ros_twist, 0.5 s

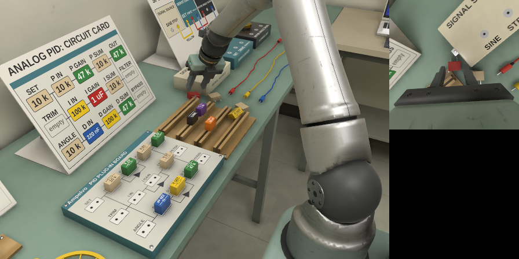R 545 -411 27, 40 -12 -91, -58 -80 -15, 43. Camera 51 510 587, 39 -72 -58, -88 -48 0

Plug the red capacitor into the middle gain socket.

twist: {linear: {x: 0.003, y: 0.009, z: -0.061}, angular: {x: 0.03, y: -0.01, z: 0.01}}
gripper: {position: 0.043}
